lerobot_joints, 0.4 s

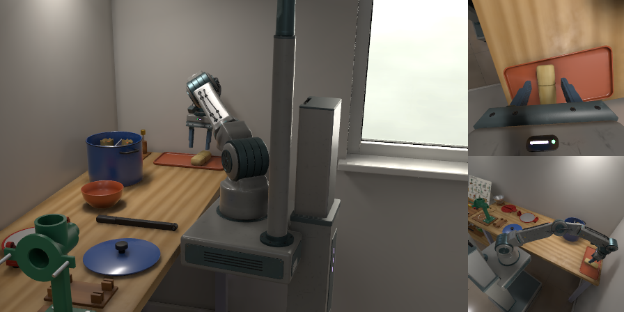R joints 46 66 -35 48 37 85 18, 423 -547 930, 1 21 -98, 100 -2 0, 61. Torso joints 538. Base. Camera -390 1454 1590, 30 -90 -31, -95 -32 1
{"j1.pos": 45.6, "j2.pos": 65.6, "j3.pos": -35.1, "j4.pos": 48.1, "j5.pos": 37.2, "j6.pos": 85.1, "j7.pos": 18.4, "grip.pos": 55, "t1.pos": 537.7, "forward.pos": 0.0, "left.pos": 0.0, "turn_left.pos": 0.0}

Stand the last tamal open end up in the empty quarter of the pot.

{"j1.pos": 45.4, "j2.pos": 68.2, "j3.pos": -35.1, "j4.pos": 48.6, "j5.pos": 38.0, "j6.pos": 82.5, "j7.pos": 17.9, "grip.pos": 55, "t1.pos": 537.5, "forward.pos": 0.0, "left.pos": 0.0, "turn_left.pos": 0.0}
